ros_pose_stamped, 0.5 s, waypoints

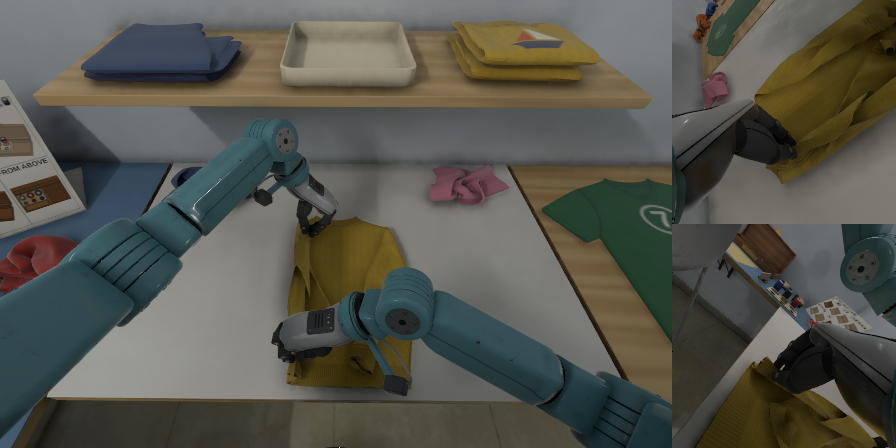R 309 63 42, 0 25 -97, 3 97 25, 0, tips 17 41 123, 22 54 125, 5 54 124. L 562 56 52, -2 27 -96, -6 96 27, 0, tips 15 -39 125, 22 -52 126, 6 -49 125. Base. Head 0 50. Camera 144 0 564, 65 0 -76, 0 -100 0
right_pose: {position: {x: 0.3088, y: 0.0632, z: 0.0425}, orientation: {x: -0.017, y: -0.992, z: -0.127, w: 0.000}}
right_gripper: {position: 0.0000}
right_thumb: {thumb_x: 0.0165, thumb_y: 0.0407, thumb_z: 0.1227}
right_index: {index_x: 0.0220, index_y: 0.0545, index_z: 0.1249}
right_middle: {middle_x: 0.0045, middle_y: 0.0539, middle_z: 0.1244}
left_pose: {position: {x: 0.5624, y: 0.0558, z: 0.0525}, orientation: {x: 0.031, y: -0.990, z: -0.134, w: 0.005}}
left_gripper: {position: 0.0000}
left_thumb: {thumb_x: 0.0152, thumb_y: -0.0394, thumb_z: 0.1253}
left_index: {index_x: 0.0217, index_y: -0.0520, index_z: 0.1257}
left_middle: {middle_x: 0.0058, middle_y: -0.0489, middle_z: 0.1254}
base: {forward: 0.0000, left: 0.0000, turn_left: 0.000}
head: {pan: -0.001, tilt: 0.867}

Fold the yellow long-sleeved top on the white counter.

right_pose: {position: {x: 0.3089, y: 0.0517, z: 0.0295}, orientation: {x: -0.021, y: -0.987, z: -0.158, w: 0.000}}
right_thumb: {thumb_x: 0.0173, thumb_y: 0.0537, thumb_z: 0.1176}
right_index: {index_x: 0.0206, index_y: 0.0437, index_z: 0.1205}
right_middle: {middle_x: 0.0040, middle_y: 0.0505, middle_z: 0.1229}
left_pose: {position: {x: 0.5624, y: 0.0435, z: 0.0381}, orientation: {x: 0.035, y: -0.985, z: -0.169, w: 0.005}}
left_thumb: {thumb_x: 0.0201, thumb_y: -0.0792, thumb_z: 0.1038}
left_index: {index_x: 0.0190, index_y: -0.0276, index_z: 0.1130}
left_middle: {middle_x: 0.0048, middle_y: -0.0364, middle_z: 0.1182}
base: {forward: 0.0001, left: 0.0000, turn_left: 0.000}
head: {pan: -0.001, tilt: 0.864}
